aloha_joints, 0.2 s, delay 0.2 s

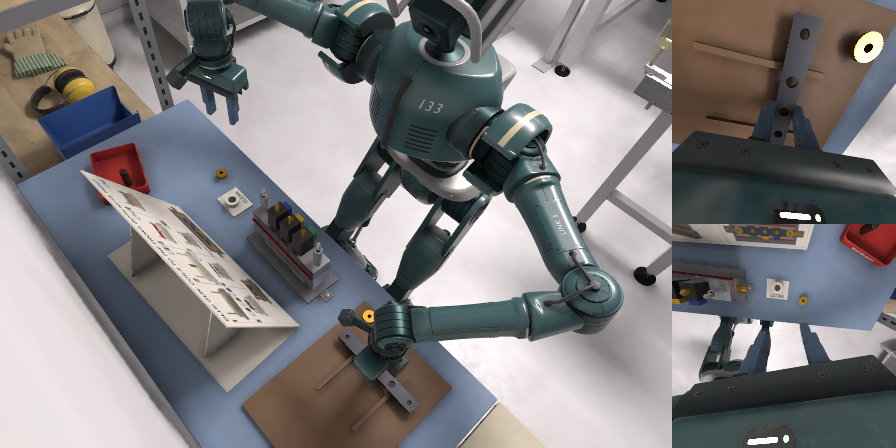R joints 116 53 -87 106 -68 107 -142, 404 -233 269, 1 0 -100, 34 -94 0, 44. L joints 98 59 -110 102 -89 78 -49, 456 311 34, 0 1 -100, -100 0 0, 26. Torso joints 366. Base. Camera 759 438 984, -41 -38 -83, -74 67 6
[1.716, 1.038, -1.912, 1.773, -1.546, 1.353, -0.848, 0.23, 2.018, 0.918, -1.521, 1.857, -1.192, 1.869, -2.484, 0.40, 0.366, 0.000, 0.000, 0.000]

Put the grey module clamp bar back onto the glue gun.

[1.834, 1.026, -1.824, 1.796, -1.450, 1.522, -0.818, 0.16, 2.018, 0.919, -1.521, 1.857, -1.192, 1.869, -2.484, 0.40, 0.366, 0.000, 0.000, 0.000]
